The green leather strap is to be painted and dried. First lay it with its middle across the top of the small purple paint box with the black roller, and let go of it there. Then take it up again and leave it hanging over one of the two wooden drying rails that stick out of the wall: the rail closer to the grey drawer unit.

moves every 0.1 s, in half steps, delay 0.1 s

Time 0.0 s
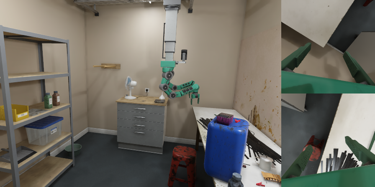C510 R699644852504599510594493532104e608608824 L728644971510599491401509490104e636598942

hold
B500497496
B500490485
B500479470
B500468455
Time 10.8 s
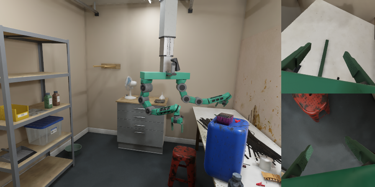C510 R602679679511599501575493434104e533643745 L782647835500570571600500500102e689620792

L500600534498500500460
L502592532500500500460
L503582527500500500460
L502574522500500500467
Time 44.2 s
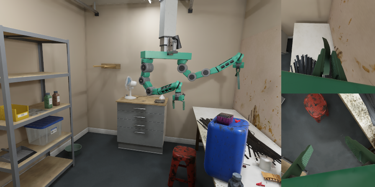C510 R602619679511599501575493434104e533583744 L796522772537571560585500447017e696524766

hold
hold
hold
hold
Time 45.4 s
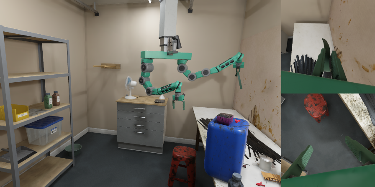C510 R602619679511599501575493434104e533583744 L796522772538571560585500447017e696525766

hold
hold
hold
hold
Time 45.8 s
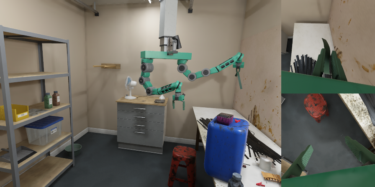C510 R602619679511599501575493434104e533583744 L796522772538571560585500447017e696525766

L490514501
L480530502
L465552504
L455564505500498500500
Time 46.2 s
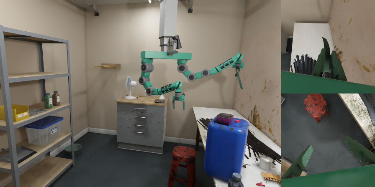C510 R602619679510599501575493434104e533583744 L793526772538571560585500447017e694531766

L447576506
L441584506
L437588507502498502500
L437588507
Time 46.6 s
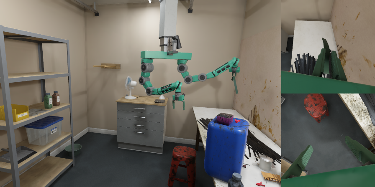C510 R602619679510599501575493434104e533583744 L783540773538570560585499447017e684546769

L439588507e437566521
L439590507500498500500
L437590507
L437590507
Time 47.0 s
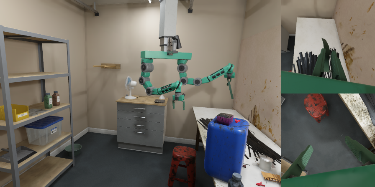C510 R602619679510599501575493434104e533583744 L773554775537570561585500448017e675556772

L439588505500498502500
L439588507500496502500
L437588507
L437588507
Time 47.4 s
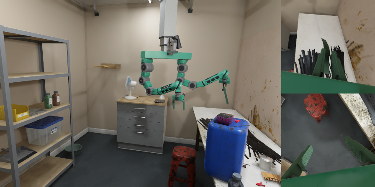C510 R602619679510599501575493434104e533583744 L761571776537570561586500449017e662567777

L439588507
L439588507
L437588507500498500500
L439588507
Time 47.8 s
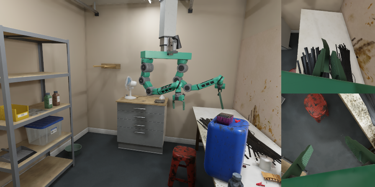C510 R602619679510599501575493434104e533583744 L747590777536570561586500449017e646578785

L445590510
L450594515500498502500
L461596522
L473598529
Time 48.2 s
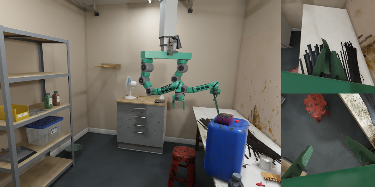C510 R602619679510599501575493434104e533583744 L737608780535571562587500450017e635583791

L488598537
L500598540
L513594546
L523590549
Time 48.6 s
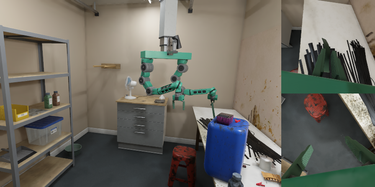C510 R602619679510599501575493434104e533583744 L735624786535571562587501451017e631586793

L529590551
L531590550
L531588552
L531586552
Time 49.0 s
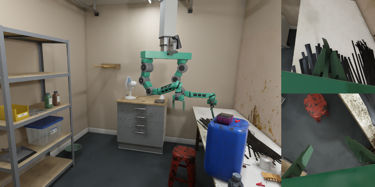C510 R602619679511599501575493434104e533583744 L740644796534571562587501451017e632590793

L530586554
L532584554
L532584556
L534582556
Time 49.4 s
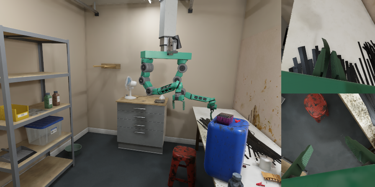C510 R602619679511599501575493434104e533583744 L746661807534571562587501451017e637592792

L532580556
L531572552
L529562547
L525554543
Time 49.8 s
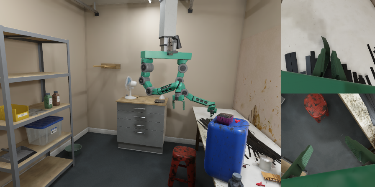C510 R602619679511599501575493434104e533583744 L751674816534571562587500451017e643592791

L524544537
L519536532
L515526526
L512518519500500500522
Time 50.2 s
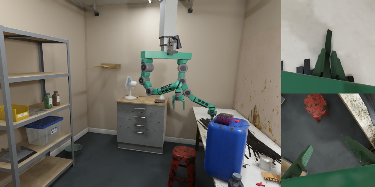C510 R602619679511599501575493434104e533583744 L756684824535571562587500451017e653592791

L507510511
hold
hold
hold
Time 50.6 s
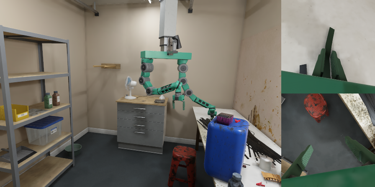C510 R602619679511599501575493434104e533583744 L757686826535571562587500451017e655591792

hold
hold
hold
hold
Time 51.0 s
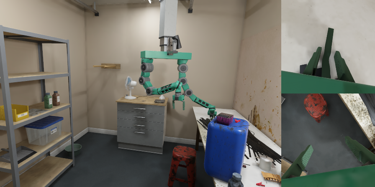C510 R602619679511599501575493434104e533583744 L757686826535571562587500451039e655591792

hold
L498500498498498500500
L497500494496494502500
L493500489494492503500
L493500487494492503500
L493500487492492503496
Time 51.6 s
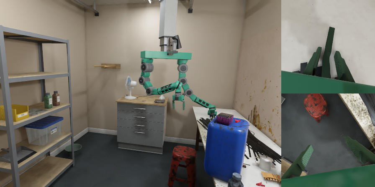C510 R602619679511599501575493434104e533583744 L756686825531573561589500454039e655591791

L493500489492492503500
L493498489492490503500
L493500489494490503500
L493500487492490503500
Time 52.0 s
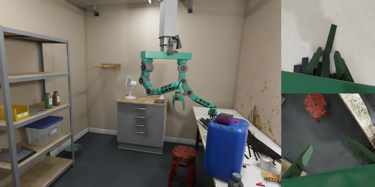C510 R602619679511599501575493434104e533583744 L755686823526577559591500459035e656591791

L493500487492492503500
L493502491494494503500
L494508495
L500510498
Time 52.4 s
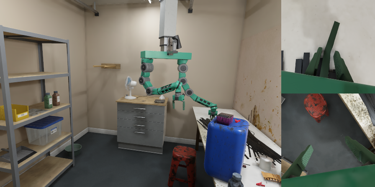C510 R602619679510599501575493434104e533583744 L753686821522580556593500464035e657590791

L502512500
L500514500
L498512500
L500500500
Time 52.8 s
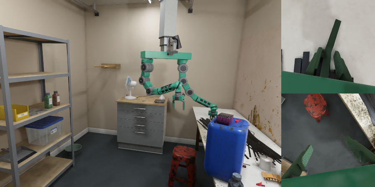C510 R602619679510599501575493434104e533583744 L753688820522580557593500464035e658590791

hold
hold
hold
hold
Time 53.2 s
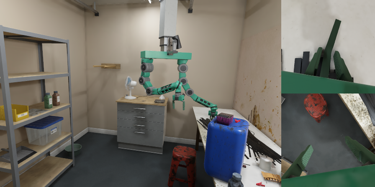C510 R602619679511599501575493434104e533583744 L753688820522580556593500464035e658590791

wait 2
L500504500
L500506500500498500490
L500506500500498500490
L500506500500500500490
L498506500500500500490
L498504502500500500491
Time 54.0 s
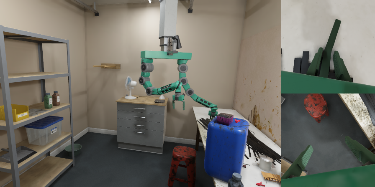C510 R602619679511599501575493434104e533583744 L754688820522580557593500464025e659590791

hold
hold
hold
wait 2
L498484502
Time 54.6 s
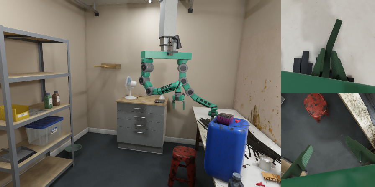C510 R602619679511599501575493434104e533583744 L753689820522580557593500465019e659590791

L498464502
L500438500
L502422500
L502404500
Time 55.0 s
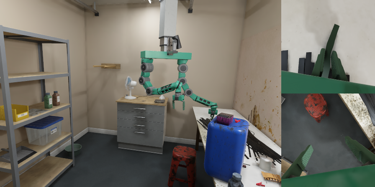C510 R602619679510599501575493434104e533583744 L753679820522580556593500464019e653590791

L502390500
L502380500
L502376500
L502376500
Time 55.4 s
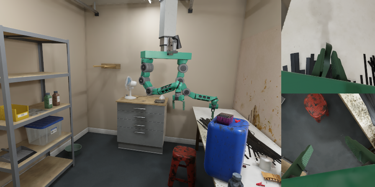C510 R602619679510599501575493434104e533583744 L753657820522580556593499464019e646590792

L502376498
L509378493
L514378485502500500500
L521380478502502500500
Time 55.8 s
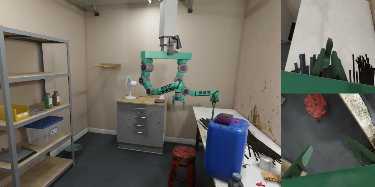C510 R602619679510599501575493434104e533583744 L754634819522579556593499464019e646587792

L527382471502504500500
L534386464502504500500
L539388456504504498500
L541392454504504498500
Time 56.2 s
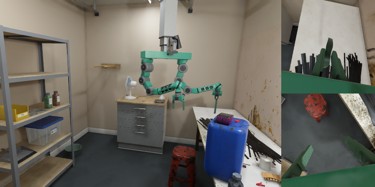C510 R602619679511599501575493434104e533583744 L760611812525578557592499461019e653582790

L541394452504504498500
L541394452504504498500
L542394450504506498500
L541396452
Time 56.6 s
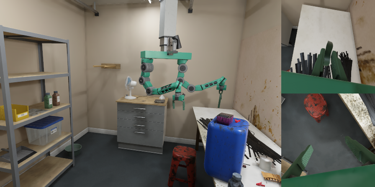C510 R602619679511599501575493434104e533583745 L768591803527576558591499458019e664575786

L543394452502506498500
L543394452502506498500
L541392452504506498500
L541394452504506498500
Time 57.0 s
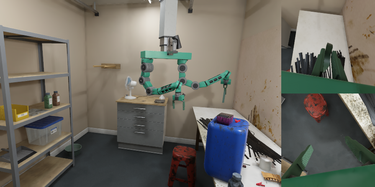C510 R602619679511599501575493434104e533583745 L776571794530575559589500455019e676564780

L542394450
L544394450502506498500
L544394450504506498500
L541398454504506498500
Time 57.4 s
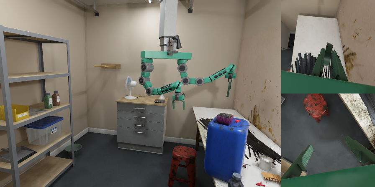C510 R602619679511599501575493434104e533583745 L785550785533573560588500452019e686550774

L537406456502506498500
L534412462502506496500
L530422465
L526432469502504498500
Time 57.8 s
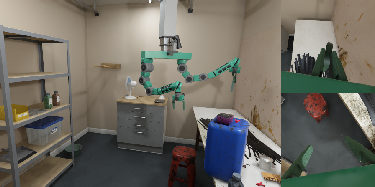C510 R602619679511599501575493434104e533583745 L791534777535572560586500449019e693536769

Re500502500 L523440474e518438484
L519454478502504498500e513452487
Re500500500 L514464483e509462491
L509480489
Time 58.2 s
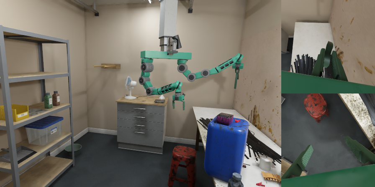C510 R602618679511599501575493434104e533583744 L795524772537571560585500448019e696526766

hold
hold
hold
hold
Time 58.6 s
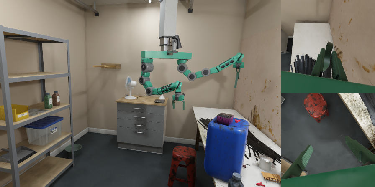C510 R602619679510599501575493434104e533583744 L796523772537571560585500447019e696524766

hold
hold
hold
hold
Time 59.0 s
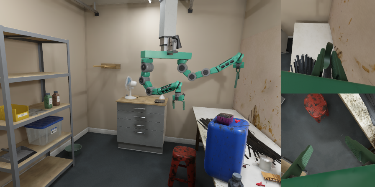C510 R602619679510599501575493434104e533583744 L796523772537571560585500447019e696524766

hold
B501499500
B503497500
B506495499
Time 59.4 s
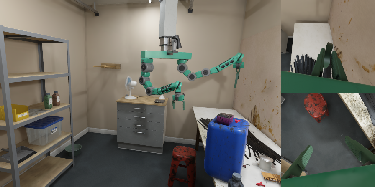C510 R602619679511599501575493434104e532583744 L795523771537571560585500447019e696524765

B509492499
B512488499
B515485499
B518483498
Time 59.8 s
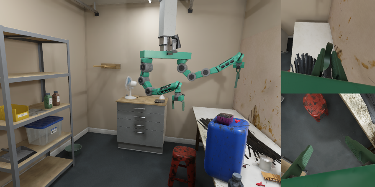C510 R598619673510599501575493434104e529583738 L792523765537571560585500447019e693524759

B522480497
B524478497
B527475497
B530472497
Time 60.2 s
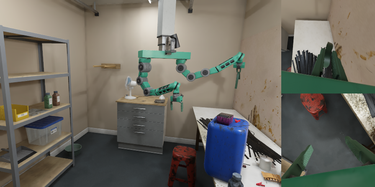C510 R593619663510599501574493433104e525583730 L787523753538571560585500447019e689524750

B533469497
L498500498 B535467497
B537465496
B540463496
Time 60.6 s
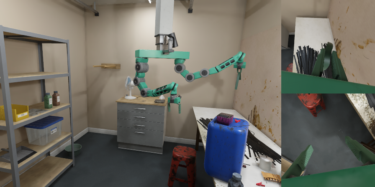C510 R582619644511599501573493432104e514583710 L777522732538571559584500446019e678524728

B542461495
B544459495
B546456495
B547455496
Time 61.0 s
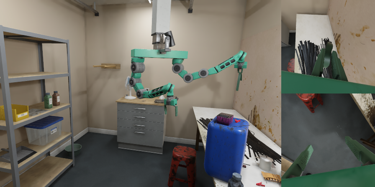C510 R569619621510599500572493431104e502583688 L766523707539571559583500444019e666524704

B549454495
B551453495
B552451494
B554449494
